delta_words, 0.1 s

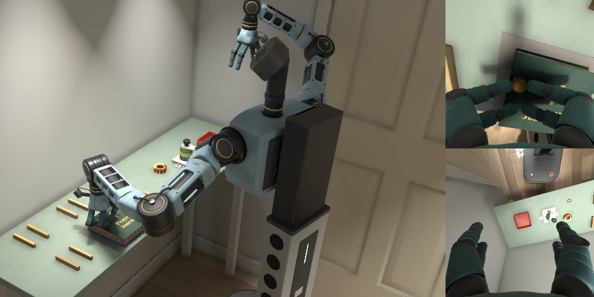R 147 688 1981, 0 100 0, -69 0 -72, 112, tips 19 -66 131, 19 66 131, -19 66 131, -19 -66 131. L -297 1073 1388, 9 100 -2, 27 -1 96, 16, tips 19 16 108, 19 -16 108, -19 -11 106, -19 10 105. Base. Camera 1104, 4 48 88, 100 -8 0

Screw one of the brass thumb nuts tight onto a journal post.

R right 0 tipaway 0t500500500i500500500m500500500r500500500 L left 7 near 11 cw 38 close 15t500497498i500505497m500500499r500500500 B500500500
